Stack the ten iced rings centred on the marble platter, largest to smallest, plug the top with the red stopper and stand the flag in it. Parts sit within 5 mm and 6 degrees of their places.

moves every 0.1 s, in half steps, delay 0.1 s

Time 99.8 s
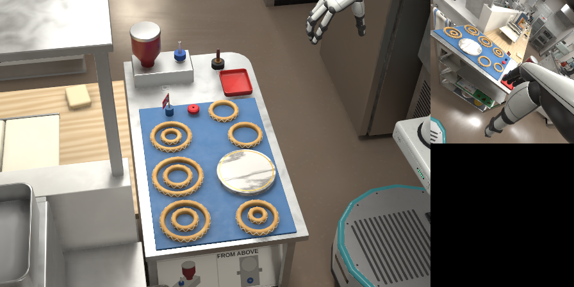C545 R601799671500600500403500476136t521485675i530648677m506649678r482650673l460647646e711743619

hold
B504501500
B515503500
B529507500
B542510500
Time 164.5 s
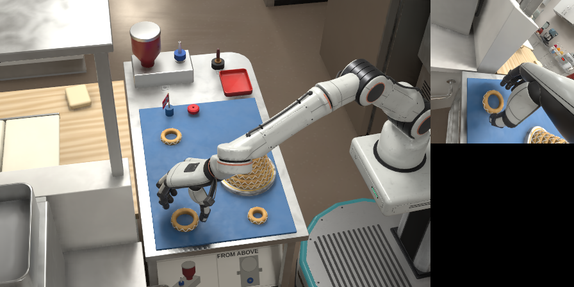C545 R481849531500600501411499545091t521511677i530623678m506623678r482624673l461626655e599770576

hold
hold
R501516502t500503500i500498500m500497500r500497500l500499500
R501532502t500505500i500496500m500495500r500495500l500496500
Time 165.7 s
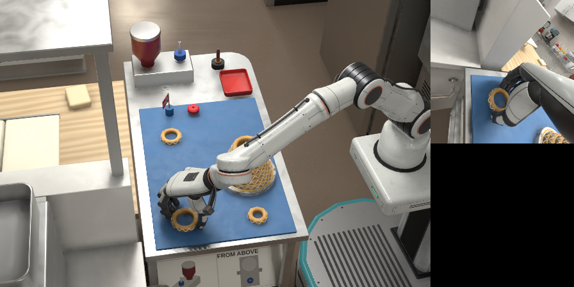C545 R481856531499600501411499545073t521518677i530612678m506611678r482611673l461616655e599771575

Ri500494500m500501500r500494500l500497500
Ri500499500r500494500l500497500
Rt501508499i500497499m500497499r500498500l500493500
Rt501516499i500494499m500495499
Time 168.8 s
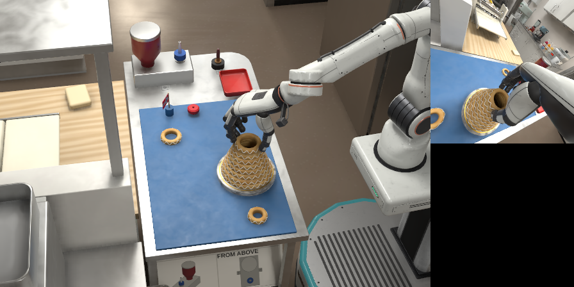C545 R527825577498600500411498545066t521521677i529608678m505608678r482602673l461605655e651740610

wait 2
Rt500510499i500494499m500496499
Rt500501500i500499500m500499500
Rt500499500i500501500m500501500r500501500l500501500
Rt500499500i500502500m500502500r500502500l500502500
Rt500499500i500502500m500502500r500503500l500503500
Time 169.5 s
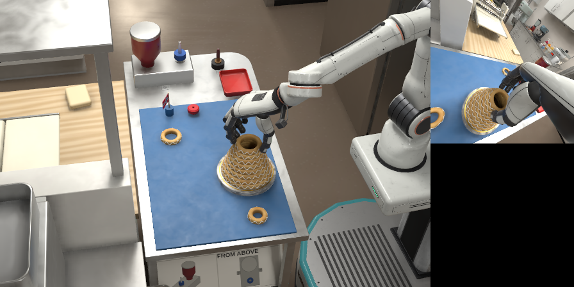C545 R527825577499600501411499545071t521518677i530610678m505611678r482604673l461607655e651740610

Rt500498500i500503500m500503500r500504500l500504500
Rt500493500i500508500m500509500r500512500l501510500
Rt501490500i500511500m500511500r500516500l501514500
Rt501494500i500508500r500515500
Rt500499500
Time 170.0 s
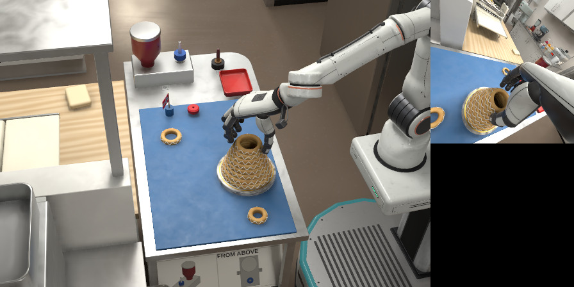C545 R527825577499600501411499545091t522509677i530621678m505622678r482621673l461622655e651740610

Rm501500500l500504500
hold
hold
hold
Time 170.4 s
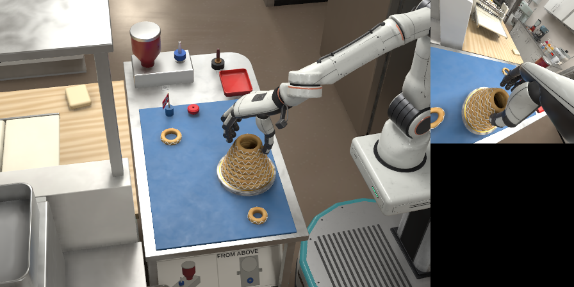C545 R527825577499600501411499545089t521511677i530621678m506622678r482623673l461625655e651740610

R499478503t500504500i500496500m500496500r500495500l500496500
R492458507500498500500
R474454519500492500500t500504500
R454468533500486500500
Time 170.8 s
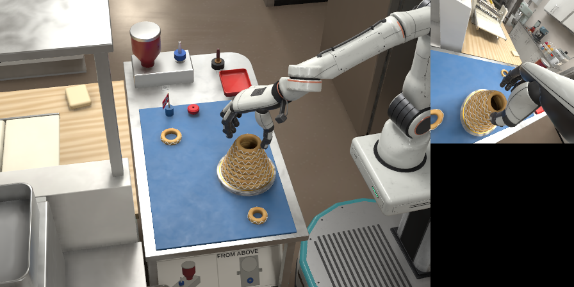C545 R524819578499600501409498542082t521514677i530617678m506618678r482618673l461621656e651740610

R441486541500478500500t500508500i500496500m500497499
R435500544500472500500t500500499i500499500m500499500
R436510546498468501500t500499500
R440516544499468503500t500497500i500502500m500501500
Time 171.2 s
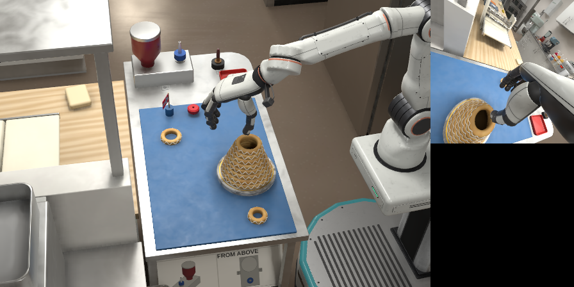C545 R509818588500600500402500520079t521516677i530616678m506617678r482618673l461621655e643741609

R440518544499468503500
R440522544499468503500
R440526544499468503500
R440530544499470503500
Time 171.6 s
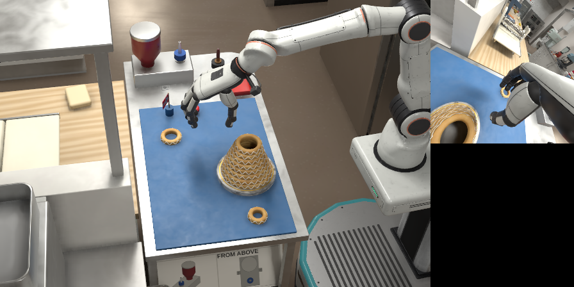C545 R497823596500600500400500498080t521516677i530617678m506617678r482618673l461621655e631743610

R437534548499470503500
R434540550498472504500
R429550550498482504500
R429558550499492503500
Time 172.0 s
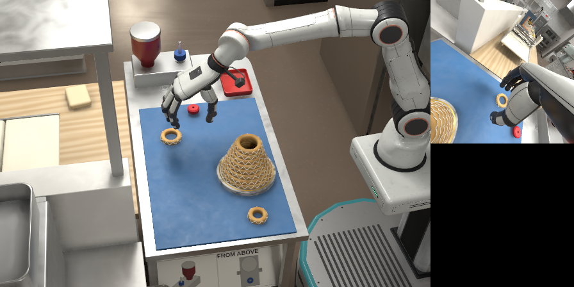C545 R482831605500600500403500478080t521516677i530617678m506617678r482618673l461621655e615750614

R435564547
R442568540
R460562527
R480550514
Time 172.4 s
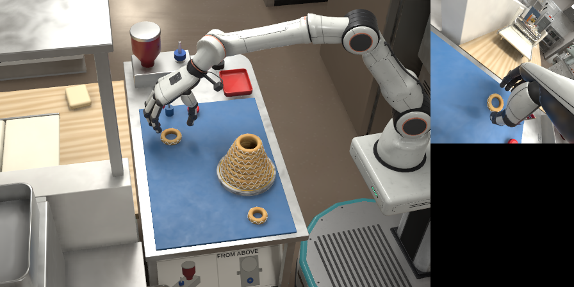C545 R469847614500600499403500476080t521516677i530617678m506617678r482618673l461621655e600759617

R494526506
hold
hold
hold
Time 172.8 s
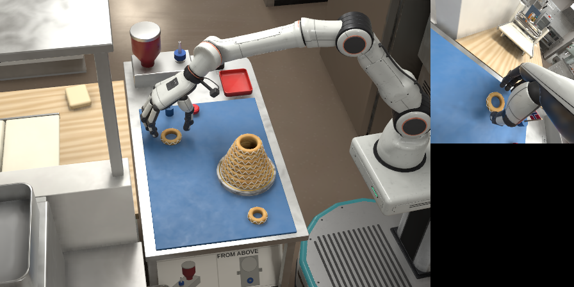C545 R468849615499600500403499477080t521516677i530617678m506617678r482618673l461621655e599760618

hold
hold
R503498498
hold
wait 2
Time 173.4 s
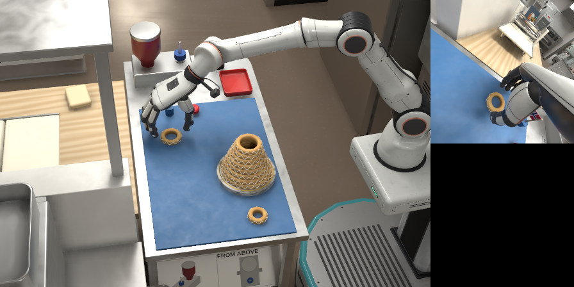C545 R468849614499600500403499477080t521516677i530617678m506617678r482618673l461621655e600760617

R503516501t500505500i500495500m500495500r500495500l500497500
R503532501
R503534501t500505500i500495500m500495500r500495500l500497500
R503520501t500504500i500495500m500495500r500495500l500497499
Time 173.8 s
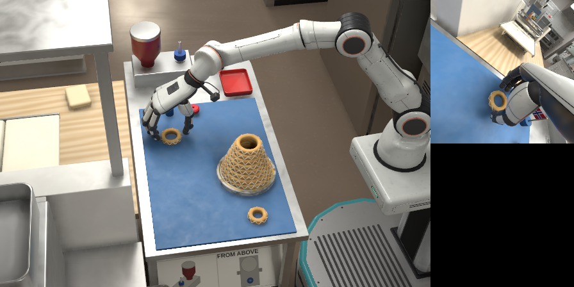C545 R468854614499600500403499477071t521520677i530612678m506612678r482613673l461618656e598761618

R503510501t500504500i500495500m500495500r500495500
Rt500504500i500494500m500495500r500494500l500496500
Rt500504500i500494500m500495500r500494500l500494500
Rt500504500i500494500m500495500r500494499l500494500
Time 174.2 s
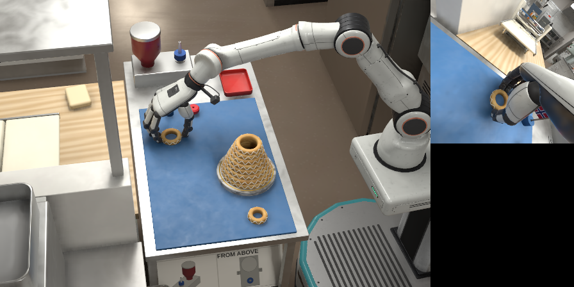C545 R468856615499600500403499477062t522522677i530605678m506606678r482606673l461613655e598761618

Rt500505500i500494500m500495500r500494499l500495500
Rt500501500i500498500m499500500r500495500l500494500
Rt500509499i500496499m500499499l500492500
Rt501516498i500493499m500498499r500498500
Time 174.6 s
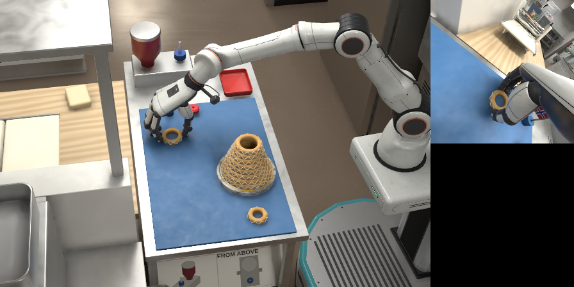C545 R468856615499600500403499477059t522523677i530603678m506604678r482599673l461603655e598761618

Rt501521497i500490498m500495499
hold
Rt501521497i500487498m500493499r500497500l500498500
Rl500497500
Rm500493498
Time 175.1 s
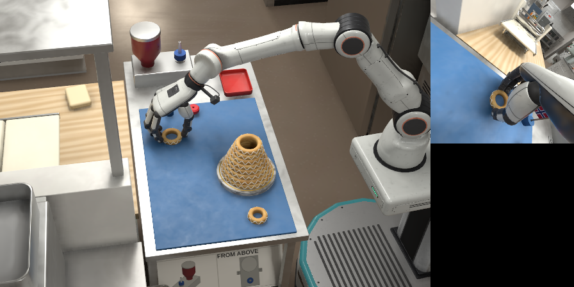C545 R468856615499600500403499477056t521525677i530602678m506603678r482597672l461600655e598761618

hold
hold
R502482499
R505462497
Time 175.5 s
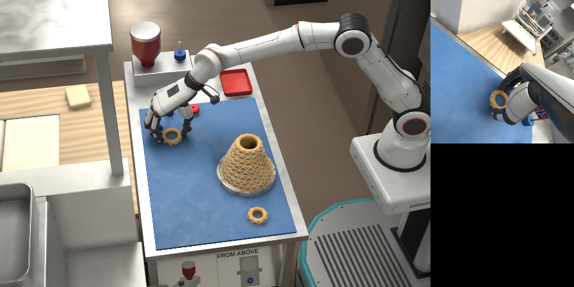C545 R468855615499600500403499477056t521525677i530602679m505602678r482596672l461598655e598761618

R516434491
R528420481500504500500
R545416470500508500500
R559426462500508500500t502521496
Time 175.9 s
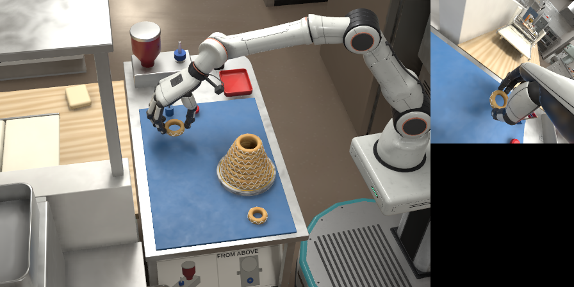C545 R474840611499600499402499480056t521525677i530602679m505602678r482596672l461598655e607754615

R568432454500508500500
R572440452502510499500
R577446446501512497500
R580452447501512497500
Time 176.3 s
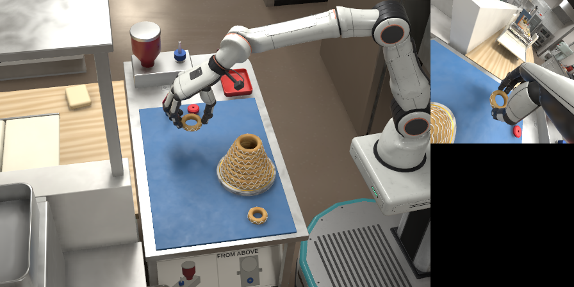C545 R489827600498600500401498488055t521526677i530602679m505603678r482596672l461598655e625745611

R580460447501510497500
R584462445499510498500t502520497i499487497
R584468445499510498500
R585472444501510497500
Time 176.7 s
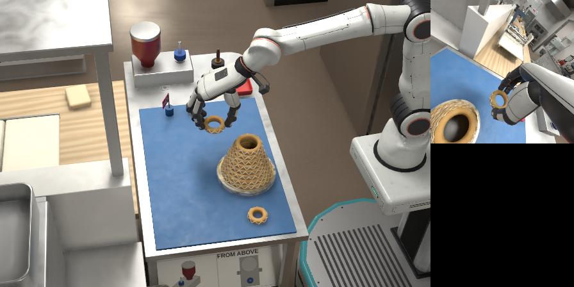C545 R507819589497600500400497497055t521526677i530602679m505603678r482596672l461598655e643741610

R584482445500508496500
R582490446500508496500
R567506457
R548518468
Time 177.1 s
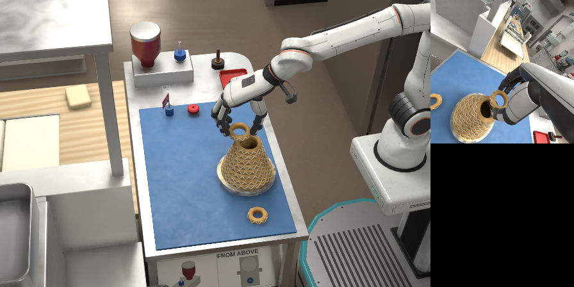C545 R524817578497600500400497503055t521526677i530602679m505603678r482596672l461598655e656740612

R525524483
R509522495
R502514499
hold
